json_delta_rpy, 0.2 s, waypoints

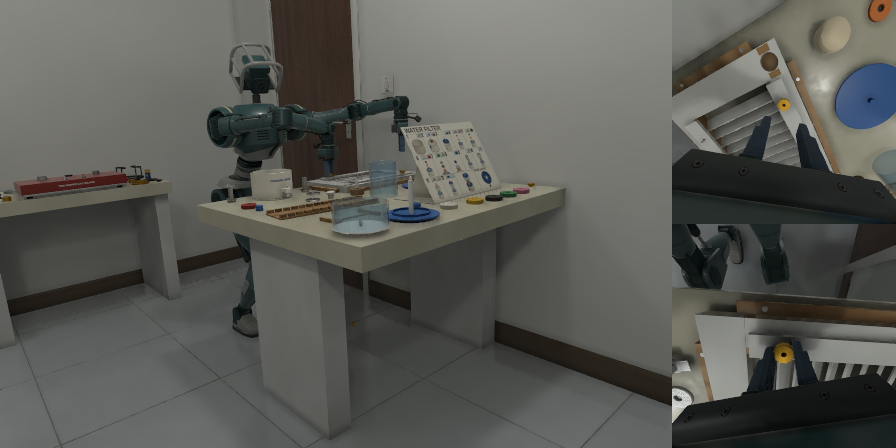R 319 164 794, 0 0 -100, -14 99 0, 25. L 580 385 892, 0 0 -100, 67 -74 0, 36. Base. Camera 1826 -1471 1055, -66 72 -22, 75 66 -6

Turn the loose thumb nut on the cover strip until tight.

{"right": {"position": {"x": -1.0, "y": 0.1, "z": -1.0}, "rotation": {"roll": 0.0, "pitch": 0.0, "yaw": -28.5}, "grip": 0.00}, "left": {"position": {"x": 0.0, "y": 0.1, "z": 0.0}}}
